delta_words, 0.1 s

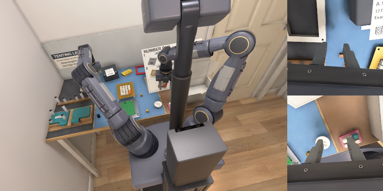R 74 617 662, 0 100 1, 100 0 -8, 50. L -412 647 851, 1 100 0, 99 0 13, 33. Base. Camera 1590, -7 71 70, 100 10 0

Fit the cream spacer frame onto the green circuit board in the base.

R tipaway 0 L left 37 down 9 away 30 ccw 3 B500500500
